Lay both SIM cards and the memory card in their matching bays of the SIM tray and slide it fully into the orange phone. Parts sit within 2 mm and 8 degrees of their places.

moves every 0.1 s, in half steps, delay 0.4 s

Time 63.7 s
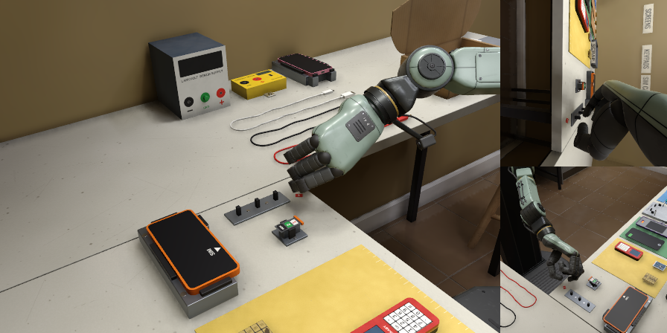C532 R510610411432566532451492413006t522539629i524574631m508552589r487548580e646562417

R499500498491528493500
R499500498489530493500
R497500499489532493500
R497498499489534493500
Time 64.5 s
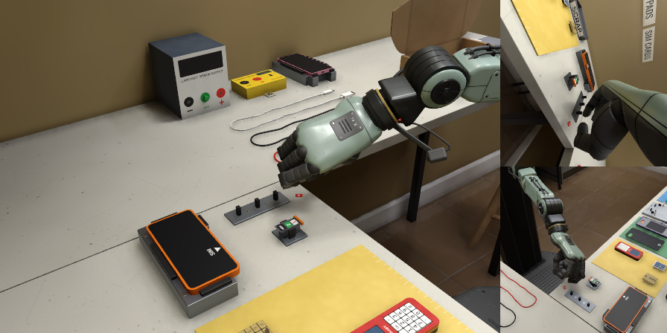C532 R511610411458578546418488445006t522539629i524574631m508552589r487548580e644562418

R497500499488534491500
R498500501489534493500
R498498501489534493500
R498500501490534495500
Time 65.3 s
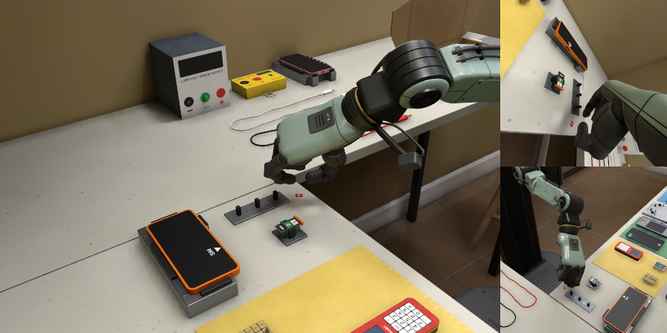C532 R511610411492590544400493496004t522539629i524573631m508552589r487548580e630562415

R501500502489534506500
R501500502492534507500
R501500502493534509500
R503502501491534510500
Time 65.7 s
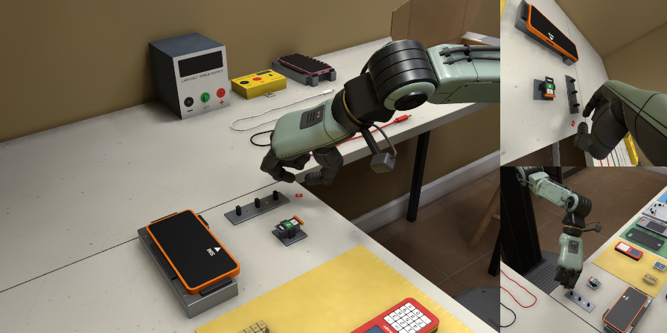C532 R512611411503593537403494524004t522539629i524573631m508552589r487548580e623561413

R503500501491534510500
R503500501493534509500t500501500
R501502502493534511500
R501500502491534512500
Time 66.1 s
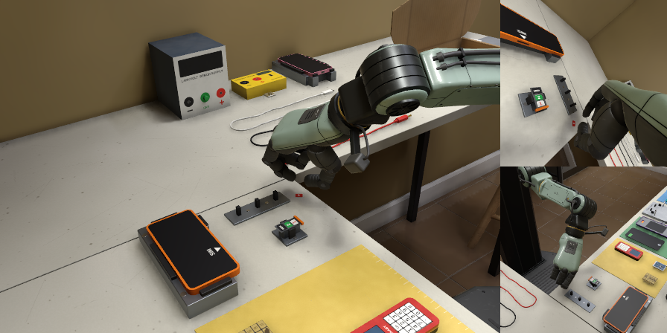C532 R512611411506596529414490549004t522539629i524573631m508552589r487548580e619560411

R503500501491534510500
R503500503493534509500
R503502503493534511500
R503500501493534511500
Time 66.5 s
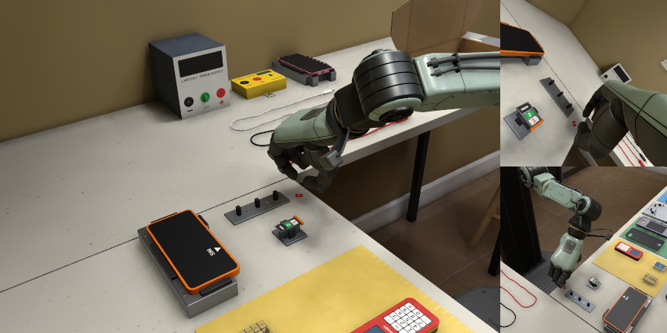C532 R513611411504598521431487571004t522540629i524573631m508552589r487548580e616560409

R504500500491534510500i500499500
R504502500491532510500
R503502501493532511500
R503500501493534511500
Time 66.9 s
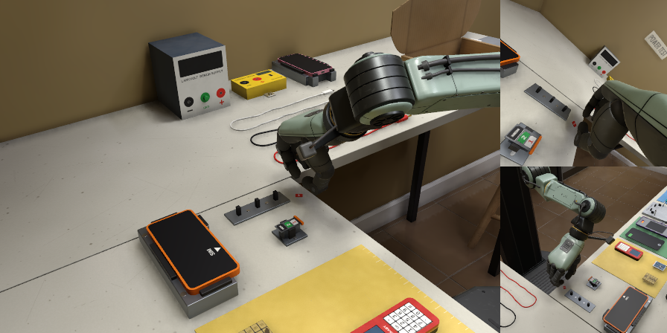C532 R513612412500599514453487587004t522540629i524573631m508552589r487548580e613559408

R503500501491534510500
R503502501491534510500
R503502501491534510500
R504500500493530509500
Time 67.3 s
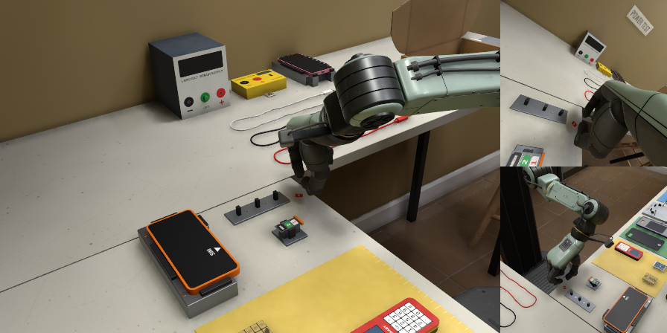C532 R514612412494599509478490597003t522540629i524573631m508552589r487548580e609557407

R503500501495526508500
R502500499496516506500
R500500500498506501500
hold
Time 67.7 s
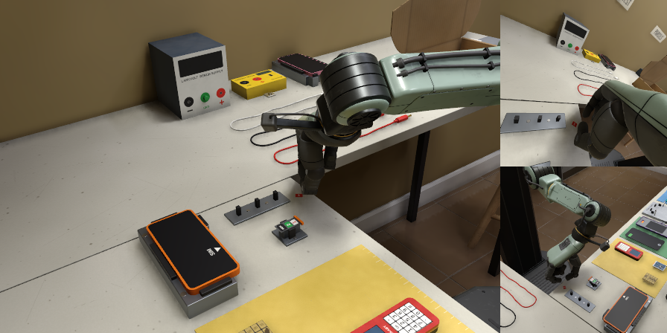C532 R514612412487599505505496600003t522540629i524573631m508552589r487548580e606556406

R500500500
hold
hold
hold
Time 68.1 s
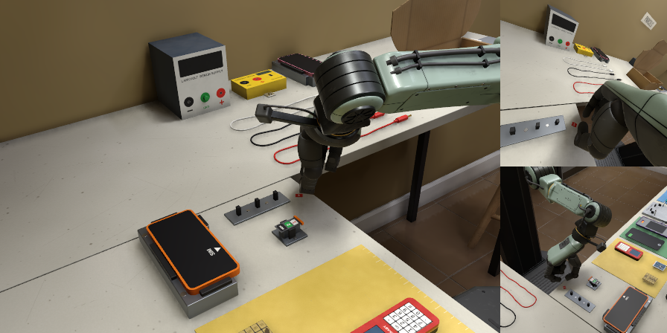C532 R514612412484599504515499599003t522540629i524573631m508552589r487548580e604556406

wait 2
R498500501
R490506502500504500500
R482514504500510500500
R486520503
R494524500500502500500
R500522500
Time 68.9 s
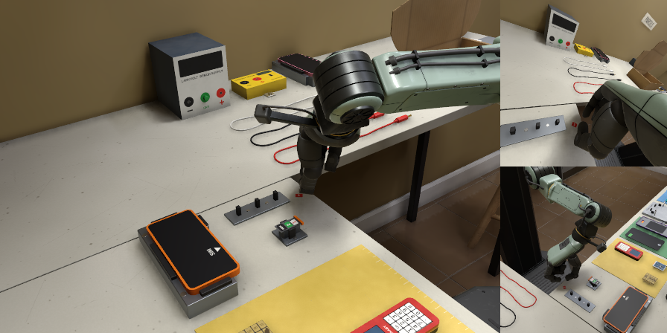C532 R514612412485599504515498599003t522540629i524573631m508552589r487548580e604556406

R501516502
R500512500
R500512500
hold
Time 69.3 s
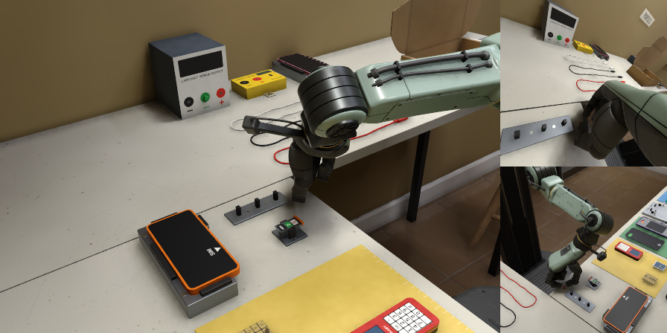C532 R511617412485599505519498598003t522540629i524573631m508552589r487548580e600554405

hold
Ri500498500
Rt500504500i501495500
hold
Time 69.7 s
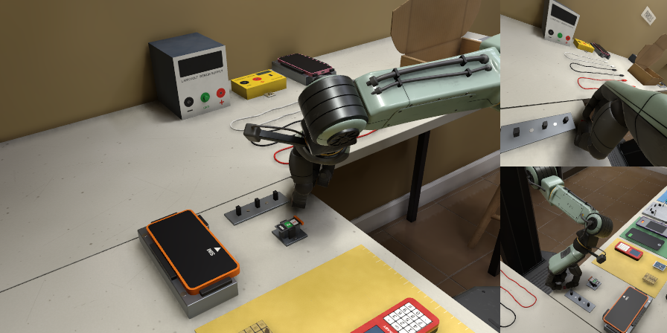C532 R511620412485599505519498598003t522541628i524572631m508552589r487548580e600554405

Ri501495500
Rt500503500i500495500
Rt500499500i500498500
Rt500500499i500498498m500500499r500500499
Rm500500497r500500497
Rt500502500i500498499m500500496r500500496
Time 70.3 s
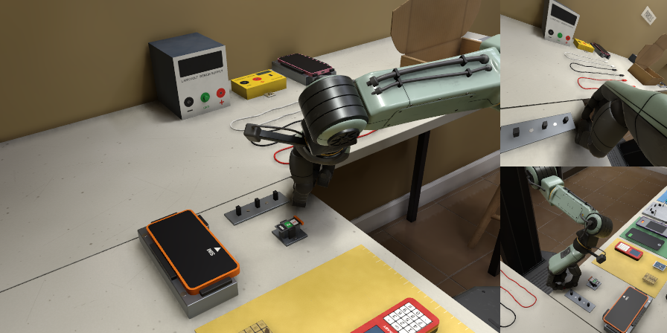C532 R511620412485599505519498598000t522544628i525567631m508552589r487548580e600554405

Rm500500496
Rm500500497r500501497
hold
hold
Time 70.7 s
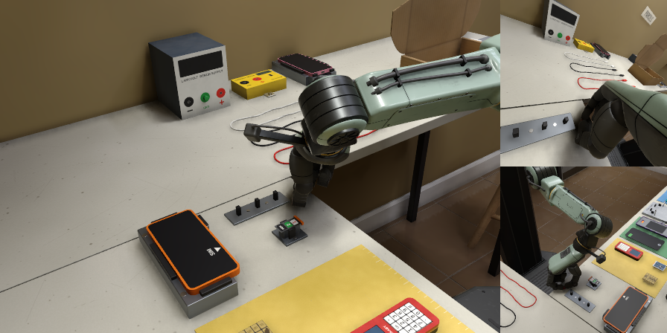C532 R511620412485599505519498598000t522543628i525567630m508552588r487548579e600554405

R500494500m500500499r500500499
R500484500t500501500
R500470500r500500501
R501462497500496500500i500499500m500500501
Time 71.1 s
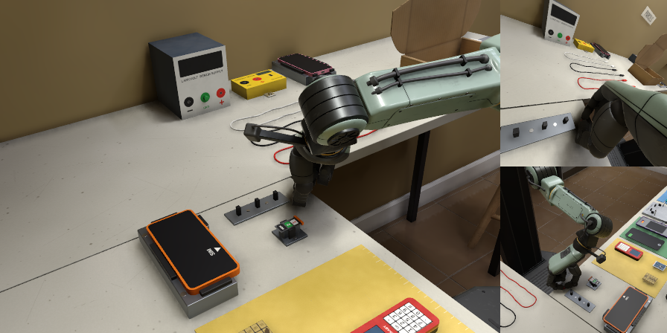C532 R511620412485599505519498598000t522544628i525567631m508552584r487549574e600554405

R500470494500484500500
R497484492500470500500m500500502r500500501
R497494491500464500500
R497496491500464500500r500499501
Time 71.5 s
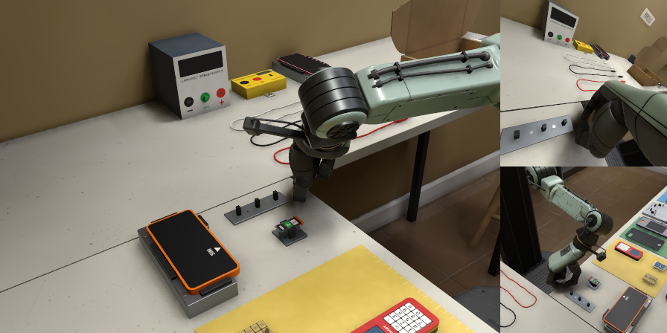C532 R511616412485599505519498598000t522543629i525566631m508552583r487549574e600554405

R497498491500464500500m500500501
R497500491498464501500r500500501
R494498489498464501500
R495498491500464500500
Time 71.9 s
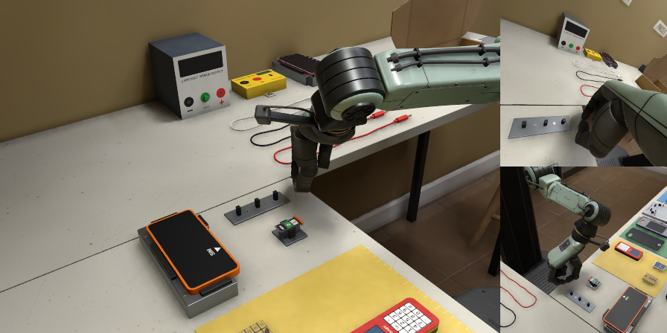C532 R511612411485599501500499600000t522544629i525566631m508552585r487549575e606556406

R497498491500464500500
R497498491498464501500
R497498491498464501500
R497498491498464501500
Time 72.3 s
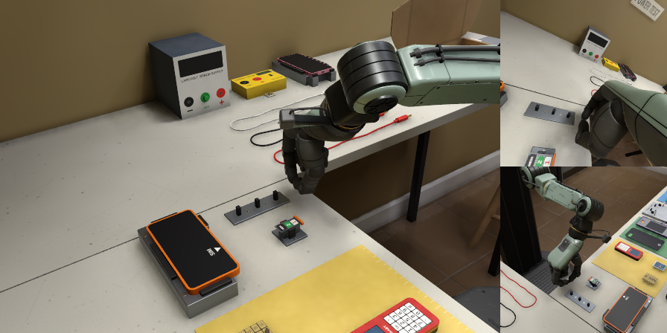C532 R510611408485599496472499596000t522544629i525566631m508552586r487549576e612559409

R497498491498464501500
R494498489498464501500
R496498489499464498500
R496498489500464500500
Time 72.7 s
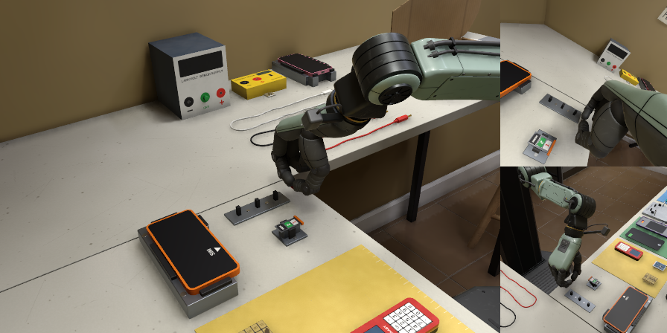C532 R509611406487599492447500585000t522544629i525566631m508552586r487549577e618560411

R495498491498464501500
R495498491498466501500
R495498491500466500500
R496498489499464498500
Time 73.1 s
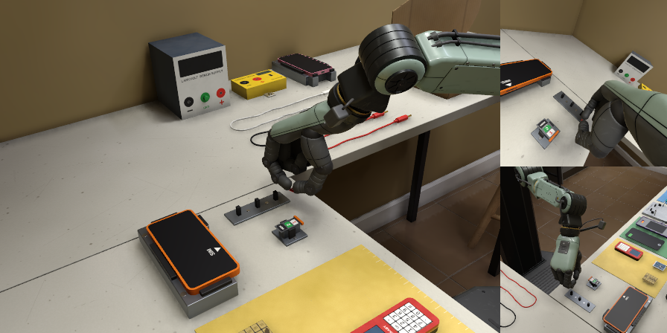C532 R508610403491599488425501566000t522544629i525566631m508552586r487549577e622561413

R496498489499464498500
R496498489500464500500
R495498491498464501500
R494498489497464499500
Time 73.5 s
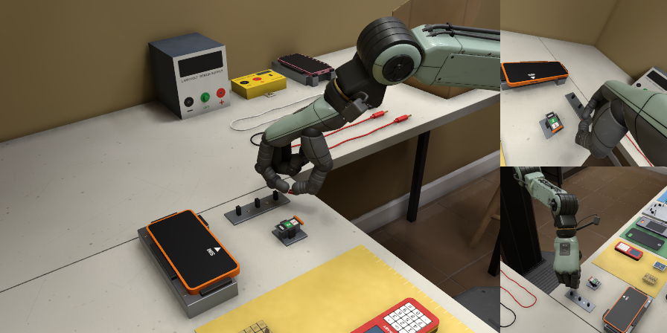C532 R507610401494599486412501547000t522544629i525566631m508552586r487549577e624561415

R494496489499464498500
R494496489500464500500
R496500489500464500500
R496498489499464498500
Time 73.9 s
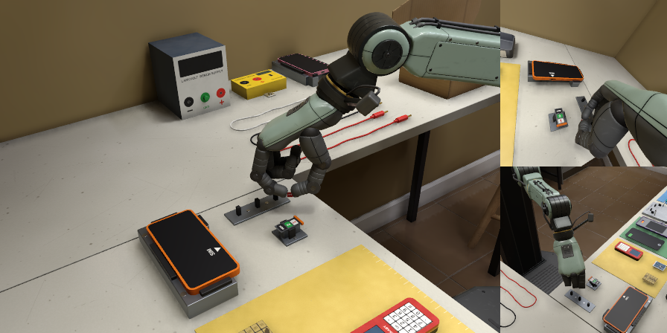C532 R506609399500599485401502516000t522544629i525566631m508552586r487549577e622561416

R494496489499464498500
R496498489499464498500
R495498491500470500500
R495498493500476500500
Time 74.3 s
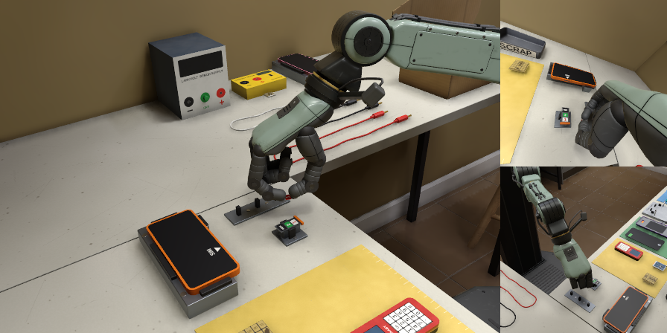C532 R505609396504599486401503488000t522544629i525566631m508552586r487549577e618560417

R499498496499486498500
hold
R500500500
hold
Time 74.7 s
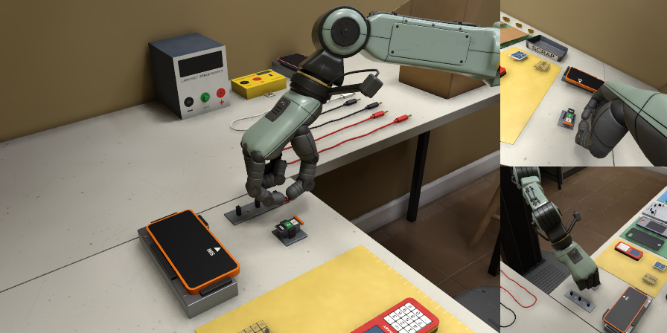C532 R504608394509599487407503463000t522544629i525566631m508552586r487549577e611559417

hold
hold
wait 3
R509508484
R515516471
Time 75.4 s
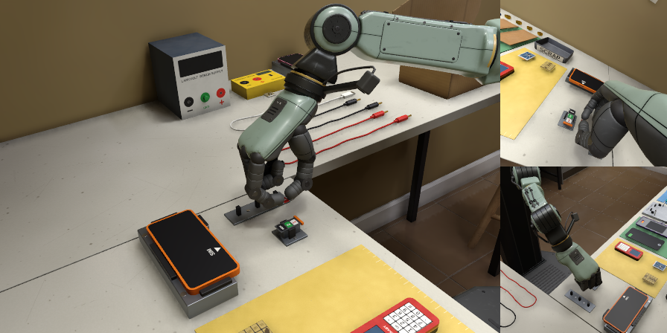C532 R504608393510599488410504457000t522544629i525566631m508552586r487549577e609558418

R515520471
R511522479500502500500
R507514489
R501504497
hold
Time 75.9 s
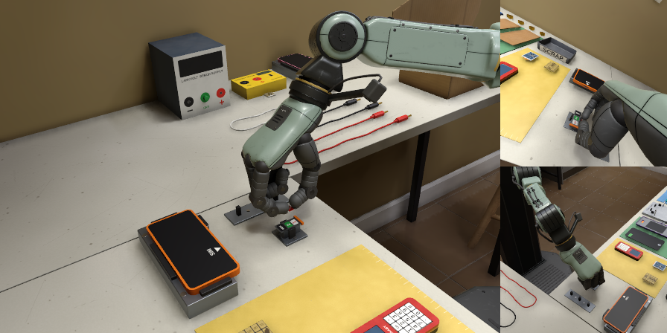C532 R506610389510599488410504457000t522544629i525566631m508552586r487549577e610558417

hold
R500502500
hold
R500502500
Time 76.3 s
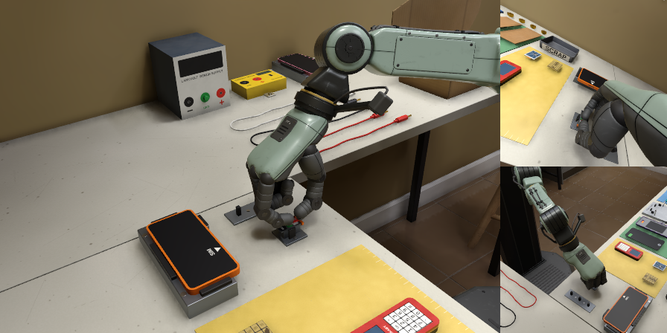C532 R507613387510599488409504458000t522544629i525566631m508552586r487549577e612559416

hold
hold
hold
Rt500501500i500499500
Rt499500500i500499500
